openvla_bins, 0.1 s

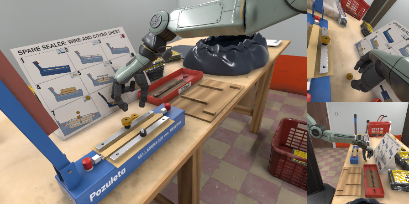R -68 6 628, 9 88 48, -99 13 -6, 36, tips 19 29 149, 30 84 150, 8 83 150, -13 48 80. Base. Camera 352, -9 -87 -48

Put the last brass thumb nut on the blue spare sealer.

129 134 128 128 128 128 79 128 128 128 128 128 128 128 128 128 128 128 128 128 128 128
